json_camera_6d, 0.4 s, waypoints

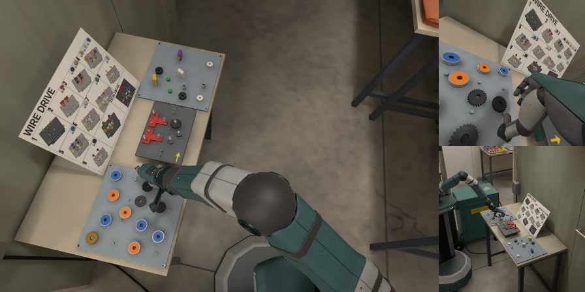R -235 128 939, -12 46 88, -75 -62 22, 30, tips 16 16 107, 16 78 108, 6 44 75. Base. Camera 1827, 5 -39 -92
{"arm": {"position": [-0.235, 0.128, 0.939], "rotation": [-0.650, 0.637, -0.415, -0.751, -0.622, 0.222], "gripper": 0.030, "thumb": [0.016, 0.016, 0.107], "index": [0.016, 0.078, 0.108], "middle": [0.006, 0.044, 0.075]}, "base": [0.000, 0.000, 0.000]}

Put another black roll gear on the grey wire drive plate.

{"arm": {"position": [-0.256, 0.147, 0.977], "rotation": [-0.639, 0.646, -0.418, -0.761, -0.611, 0.219], "gripper": 0.030, "thumb": [0.016, 0.016, 0.107], "index": [0.016, 0.078, 0.107], "middle": [0.006, 0.044, 0.075]}, "base": [0.000, 0.000, 0.000]}
